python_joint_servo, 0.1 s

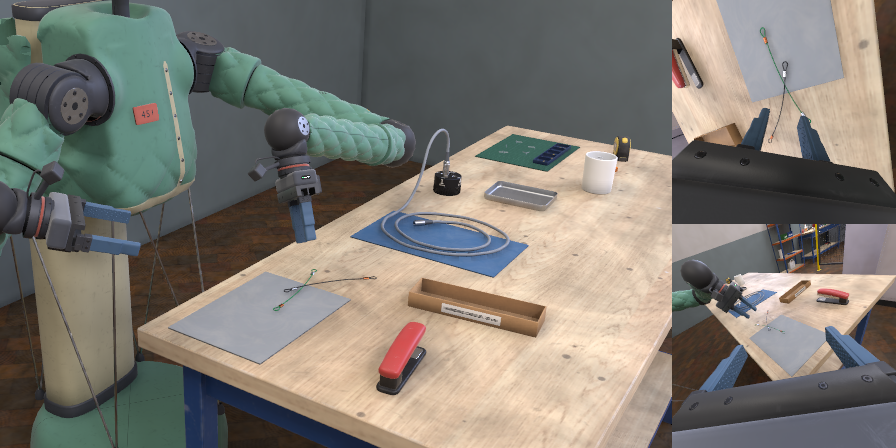R joints -4 40 46 125 -75 84 -29, 535 -539 199, 63 72 -29, 74 -67 -5, 110. L joints 72 17 -73 117 -125 93 -35, 649 -171 88, 38 -26 -89, -71 53 -46, 40. Torso joints 590. Camera 1391 -1455 720, -43 82 -38, 88 48 4
right.servo_j([-0.067, 0.703, 0.799, 2.175, -1.304, 1.459, -0.514])
right.gripper.move(0.110)
left.servo_j([1.252, 0.299, -1.280, 2.047, -2.188, 1.623, -0.616])
left.gripper.move(0.040)
torso.move(0.590)

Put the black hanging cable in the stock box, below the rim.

left.servo_j([1.254, 0.290, -1.295, 2.044, -2.203, 1.628, -0.613])
